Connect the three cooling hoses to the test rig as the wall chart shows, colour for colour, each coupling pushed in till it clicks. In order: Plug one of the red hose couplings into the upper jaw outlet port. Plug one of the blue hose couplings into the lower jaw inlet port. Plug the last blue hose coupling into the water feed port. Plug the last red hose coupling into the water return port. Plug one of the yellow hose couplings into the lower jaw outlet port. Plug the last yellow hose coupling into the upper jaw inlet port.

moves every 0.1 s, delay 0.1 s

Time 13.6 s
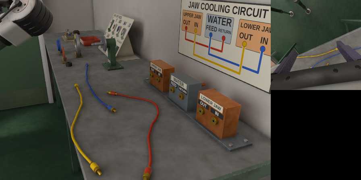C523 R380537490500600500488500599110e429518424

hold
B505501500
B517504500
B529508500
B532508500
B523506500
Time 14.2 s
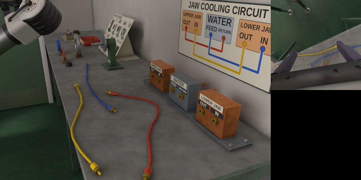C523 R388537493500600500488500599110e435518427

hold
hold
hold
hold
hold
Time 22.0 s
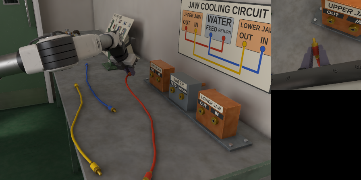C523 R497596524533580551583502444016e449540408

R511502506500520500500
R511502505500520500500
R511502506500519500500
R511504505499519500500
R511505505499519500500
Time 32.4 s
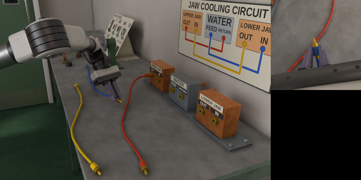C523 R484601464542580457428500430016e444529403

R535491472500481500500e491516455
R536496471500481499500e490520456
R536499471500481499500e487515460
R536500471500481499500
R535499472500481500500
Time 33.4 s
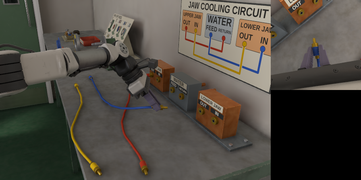C523 R522596433560580495491501400016e430541365

R536500472500481499500
R536501474500481499500
R536503476500482500500
R535508483499485500500
R532512491499490499500
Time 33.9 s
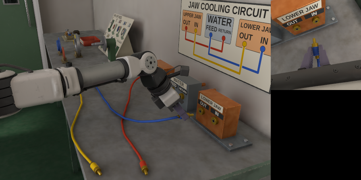C523 R541596418558580517525502403016e430550362

R523512498499494499500
R514510502
R506505503
R501502502500500500500
R500500500
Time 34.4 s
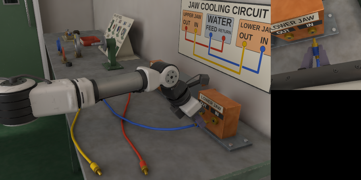C523 R552601417557580522535501406016e436557369

hold
R501500501
R505501502
R510501504501499499500
R511501505
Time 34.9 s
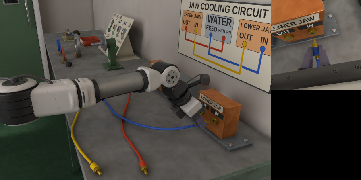C523 R553601417556580522535501406016e436557370

R509500504
R509499503
R510500504
R512500505500500498500
R515500506501500496500
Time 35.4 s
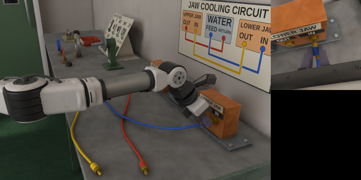C523 R558601419556579523536502407016e440558375

R515500506501500496500
R517500506501500495500
R514500505
hold
R508500503501501497500
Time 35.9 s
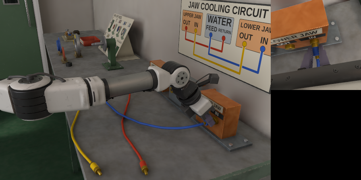C523 R560601420557579523536502407016e441559378

R503500501501501498500
R500500500500500499500
R498500499
hold
R498500500500500500500
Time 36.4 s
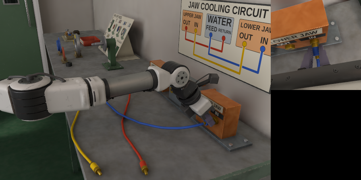C523 R560601420557579523536501407016e441558377

hold
hold
R500500500500500500500
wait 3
R499500499500500500511
hold
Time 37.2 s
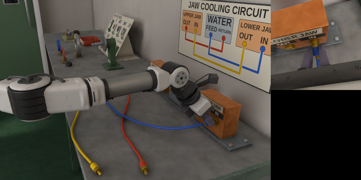C523 R560601420558578523536501407016e441558377

hold
hold
hold
hold
R498497500500500500509
R492490497
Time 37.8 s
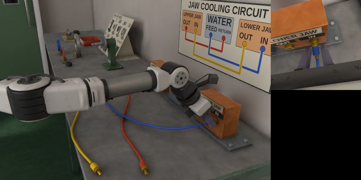C523 R560602419558578523536501407027e441558376

R482482499500499501500
R471478508500495501500
R463481519500491500500
R461489529500486500500
R462496536500483501500
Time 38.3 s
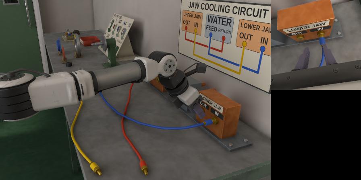C523 R548593423556579526542501409036e435553367

R463500539500481501500
R463501540500481500500
R464502539501481500500
R464501539501481501500
R464501539500481501500
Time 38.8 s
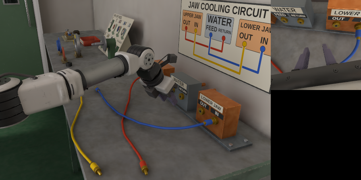C523 R528592443544579543569501428036e431555363

R464501539500481500500
R464501539500481500500
R464501538500481501500
R464501538500481501500
R464501538500481500500
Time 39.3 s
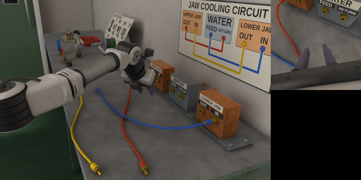C523 R509593464526579555590501456036e433558365

R464501538500481500500
R464501538500481501500
R464501538500481501500
R464501538500481500500
R464501538500482500500
